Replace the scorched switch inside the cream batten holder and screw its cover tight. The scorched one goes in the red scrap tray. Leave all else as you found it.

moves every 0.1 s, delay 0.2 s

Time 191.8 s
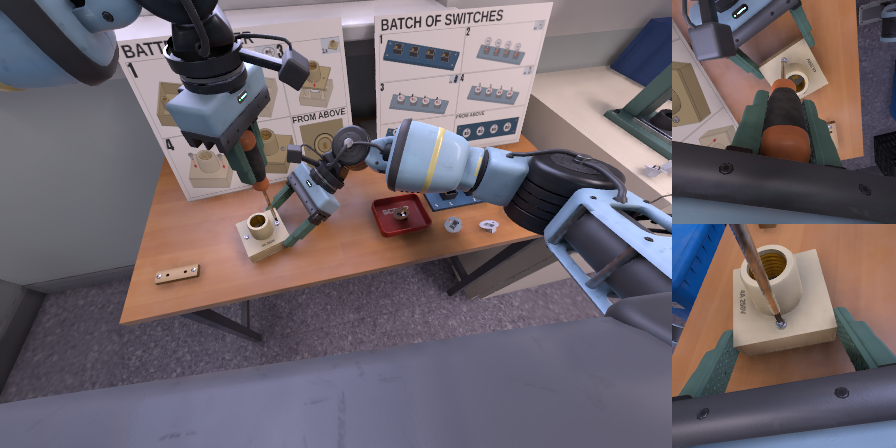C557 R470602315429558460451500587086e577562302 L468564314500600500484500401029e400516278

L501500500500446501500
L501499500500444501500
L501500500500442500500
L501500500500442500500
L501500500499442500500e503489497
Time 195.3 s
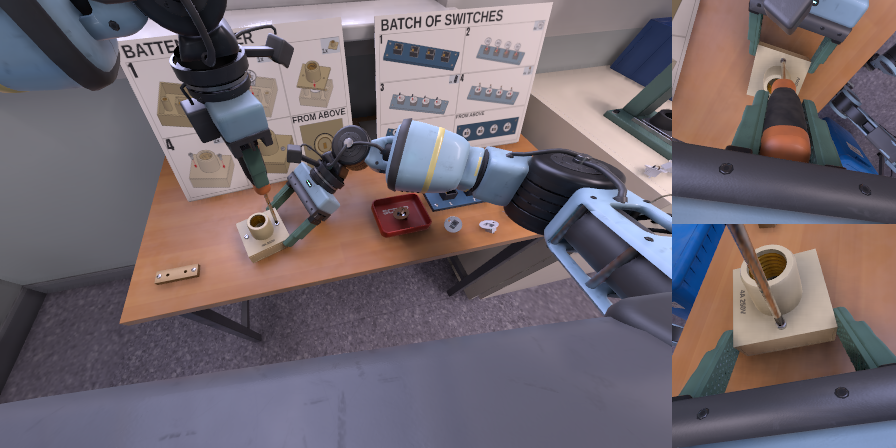C557 R470602315429558460451500587086e577562303 L468565314500600499545499411029e401515278

L500505502501541499500e499505501
L500505502501541499500
L500505502501541499500
L500505502501541499500
L500505502501541499500
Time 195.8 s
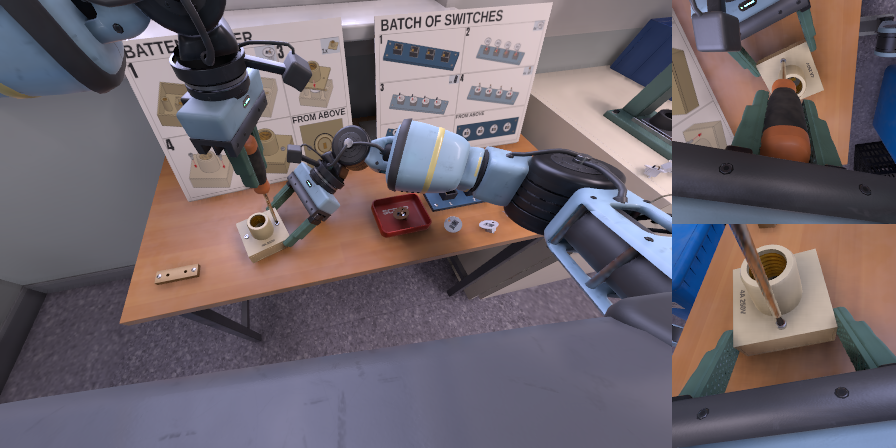C557 R470602315429558460452500587086e577562303 L468566315500600499480499402029e401517279

L500505501501539499500
L500505501501531499500
L500505501501521500500
L500505501501516500500e500500500
L500505501501515500500
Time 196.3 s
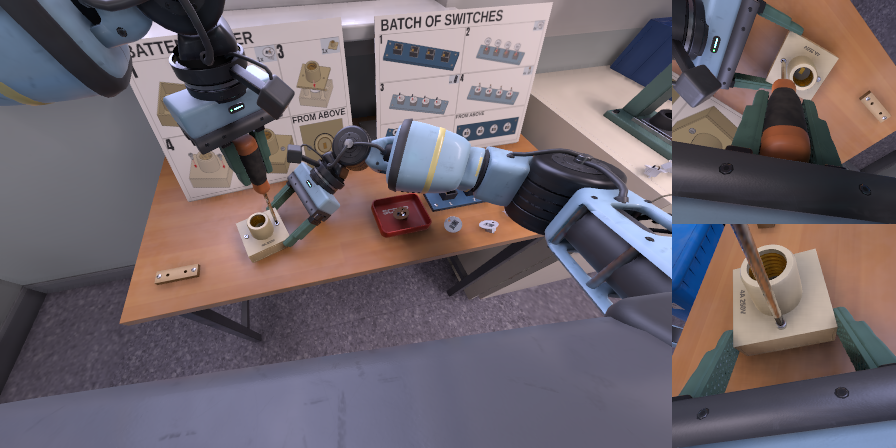C557 R470602315428558461452500588086e577562303 L468566315500600499426500433029e400521280

R500500500500500500500 L500500500500499500500
hold
L500500501500498500500
hold
hold
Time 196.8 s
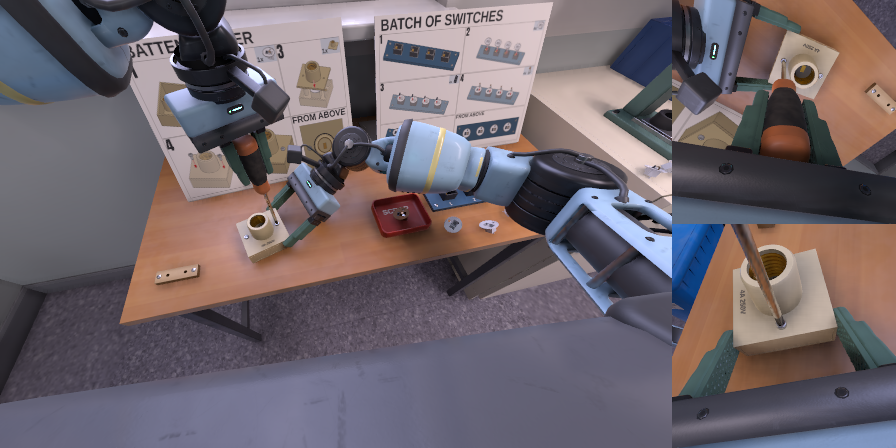C557 R470602315428558461452500588086e577562302 L468566315500600499422499438029e401521279

L500494500501500500500
R500500501500500500519 L500489500
L500491500
hold
hold
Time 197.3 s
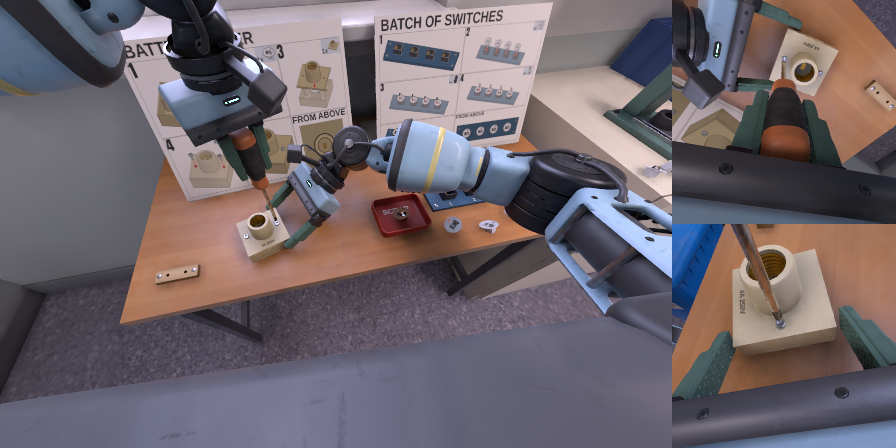C557 R470602316428558461452500588105e577562303 L468563315500600500422500438029e401519279

R501500500
R504497502 L500496500
R509492505 L500491500
R517484509 L500483500
R524478512500500500497 L501478500501499499500
R529474512 L502479501502494498500
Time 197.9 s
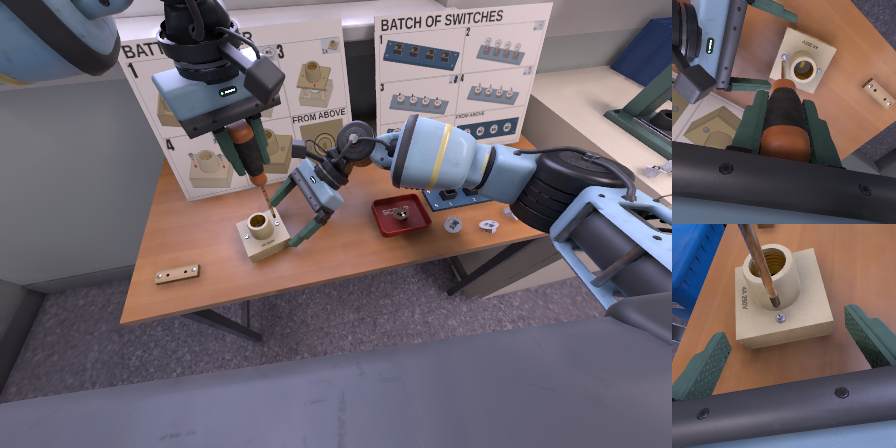C557 R473599317428558461452500588105e579562302 L468560315500600500422500438029e401518279

R530472510500500500496 L503484502502487496500
R530471508 L505492505504478492500
R531471506500500500496 L507500507506470489500
R531471505 L507505507505466486500
R530470505500500499495e521482494 L508506508504465484500e484507491
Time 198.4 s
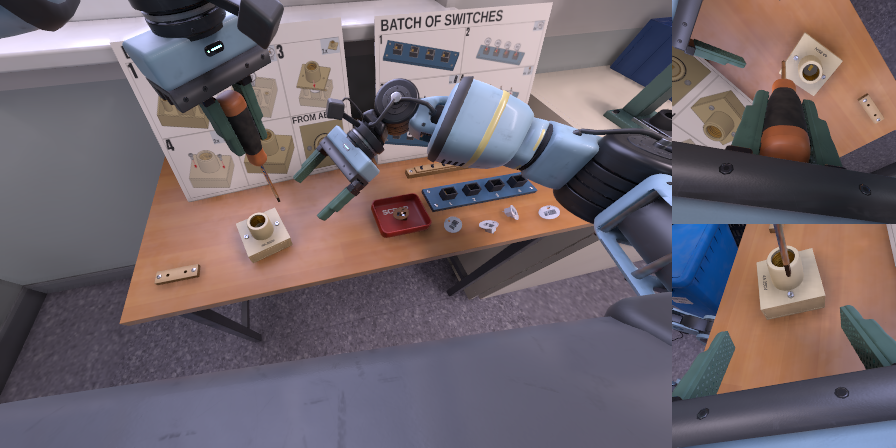C557 R490583322428558461453500588094e593553300 L470552317510599509446513417029e399515277

R528471505e519482494 L508506508502465483500e485506492
R526473505502501500495 L508505508501466482500e486509493
R518476504506503501500 L508505508500466481500e486510493
R508480503510506501495 L508505508498467479500e485511492
R500483502515509502500 L508504508497468478500
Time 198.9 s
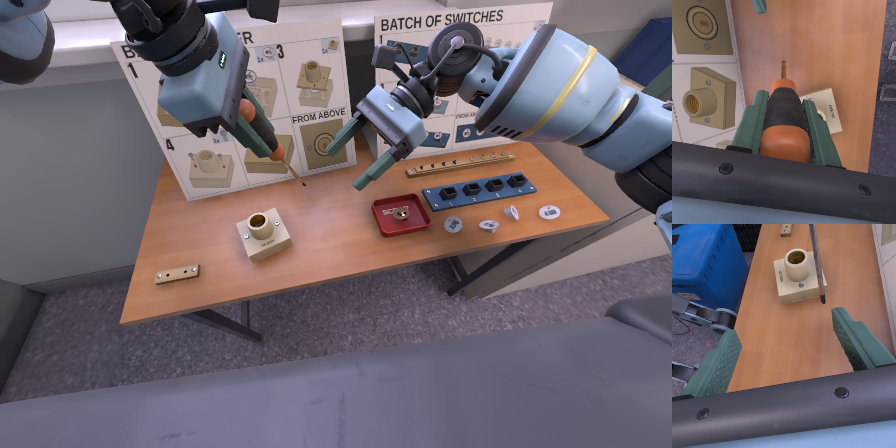C557 R504568325427559466455496589084e604545297 L474556321530592526513523404029e390520273

R495487502517511501494 L508505508495469477500
R494487502518511501500 L508504508494470476500
R493488502518511501495 L507504507493471475500
R494487502518512500500 L507504507491472474500
R494486502518512499495 L507504507490474473500
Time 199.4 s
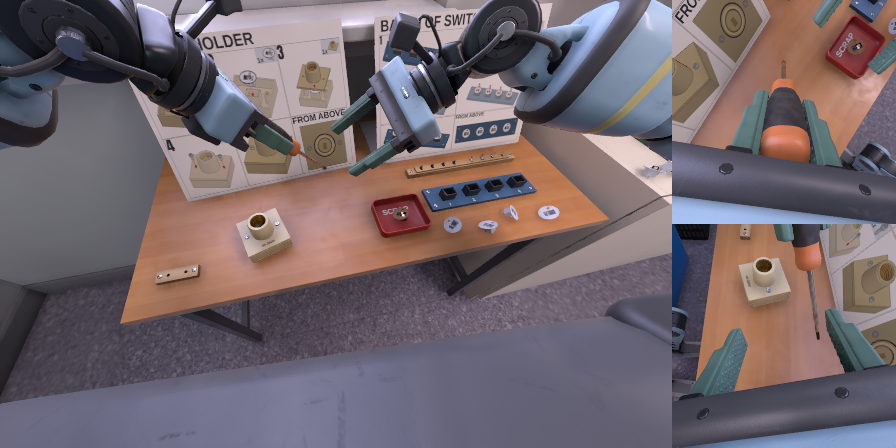C557 R502560326423563500473467590068e612538292 L479558326548577542569496428029e384528269

R495486502518511499500 L508503507490476473500e491518494
R495487502516510499500 L506503507490479474500
R497490502512507499500 L505502505492484480500
R498494501508505499500e498491500 L503501503495490487500
L502501501497495494500
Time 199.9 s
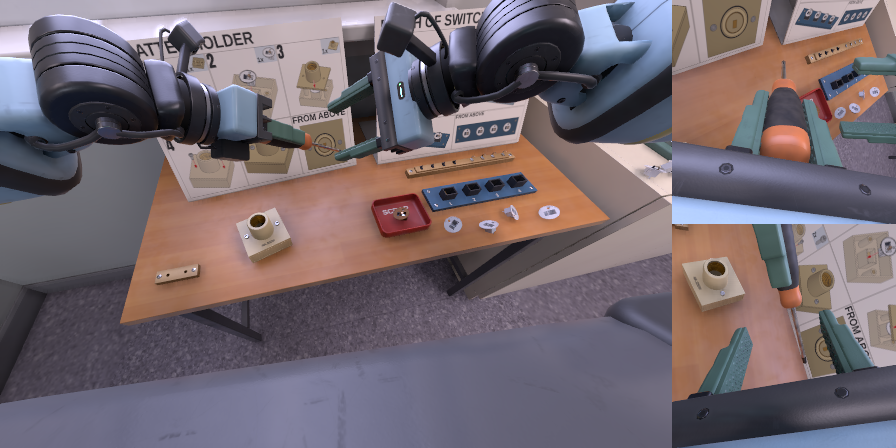C557 R500553327426560531488443581063e614530290 L482560329560560552580453462029e381536267

R500499500501501500497 L500500501499499498500
R500500501500500500497
hold
hold
hold
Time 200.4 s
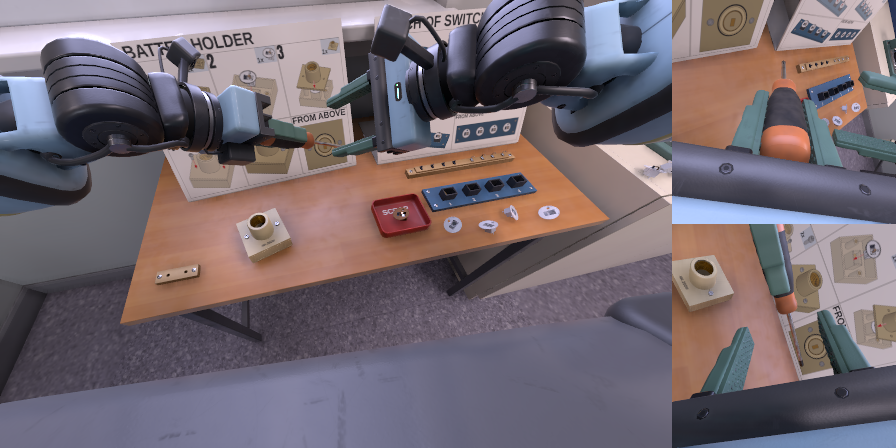C557 R500552327428559537490439578060e614528290 L483561330562557554578445468029e380540267

R495504502
R490509505
R483515509
R478518511500499500500
R477518511
R480516509
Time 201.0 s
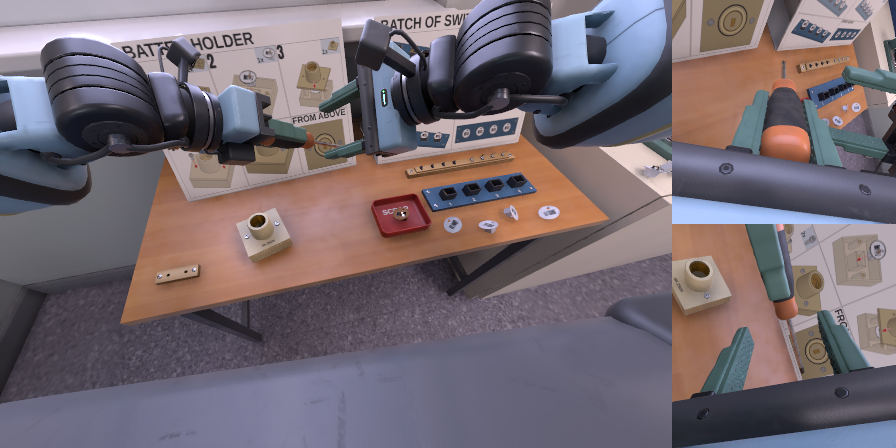C557 R494557330428559536489439579060e607531295 L483561330562557554578446468029e380540267

R486512507
R492507504
R497503502e496499502
Re500497500
R500499500
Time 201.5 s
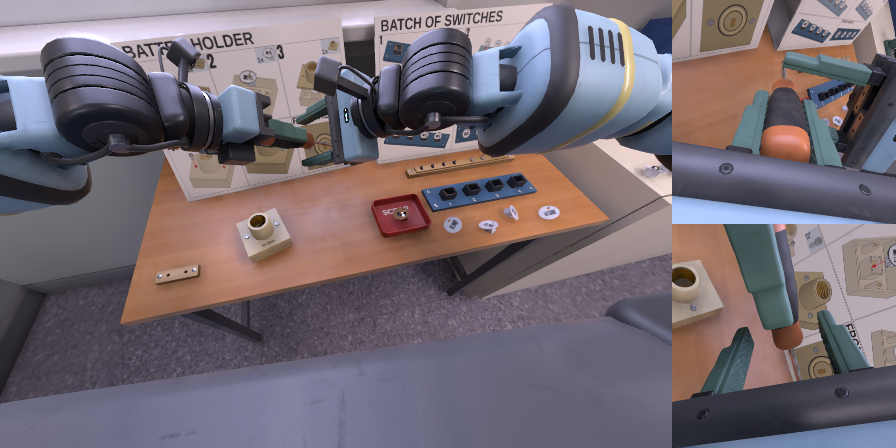C557 R486563334428559536489439578060e601534298 L483561330562557554578446468029e380540267

R500499500500500500460
R500501500500500500460
R500501500500500500460
R500500499500500500462
R500500499
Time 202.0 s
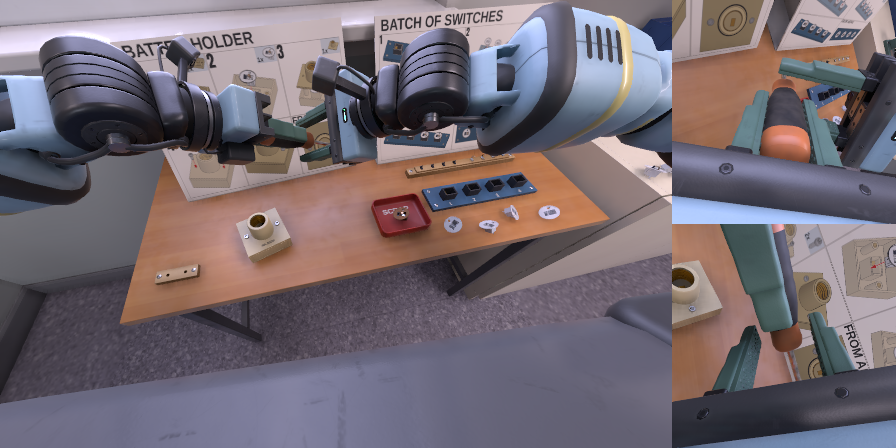C557 R486563334428559536489439578038e601533298 L483560330562557554578446468029e380540267

hold
hold
hold
L500499500501499500526
hold
L500500500
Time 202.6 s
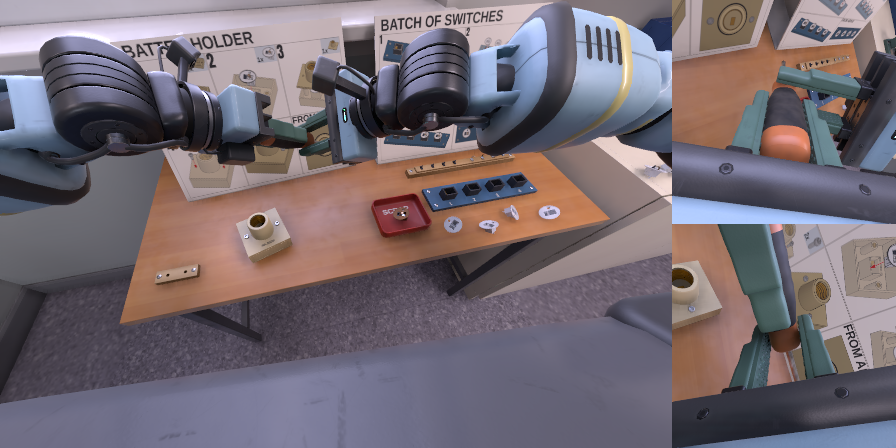C557 R486563334428559536489439578026e601533298 L483560330562557554578446468031e380540267

hold
L498498498
L493494494
L486487488500500500507
L478480480
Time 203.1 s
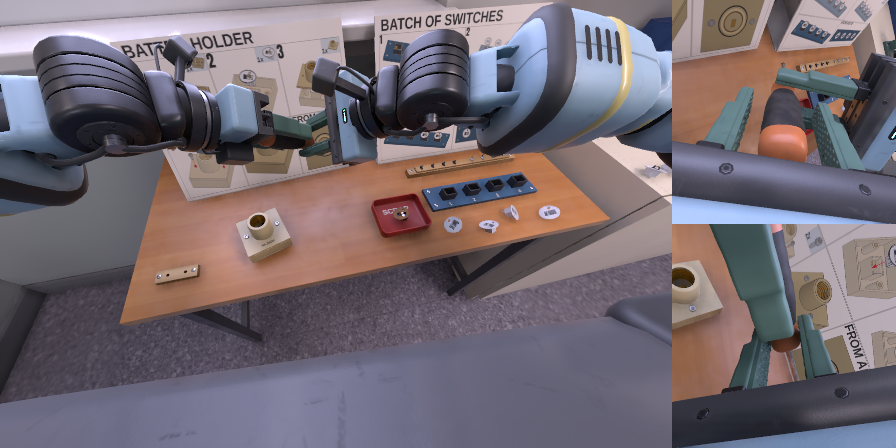C557 R486563334428559536489439578026e601533298 L481559329562557555578446469055e379539265

R501501499501499498500 L471475477e477486471
R504504498503496494500 L467473478e476487467
R508510495505491488500 L465474481500501499500e477490464
R513515494508486481500 L463475486
R516518492509482477500 L468479490
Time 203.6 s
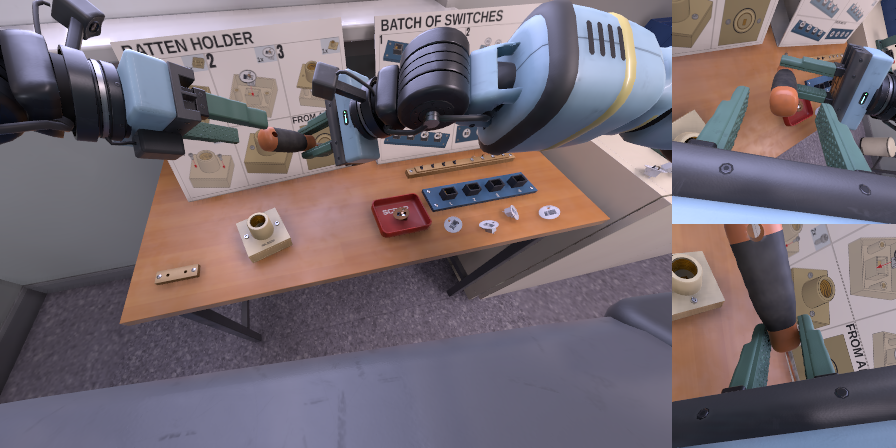C557 R487565333430562535482437576026e601532298 L468547319562556555578445469062e370534254

R517520491509479475500 L478486494
R518521491508476475500 L488492497500501500500
R519520491506475475500
R519519490505474476500
R519519490503473477500e488490503
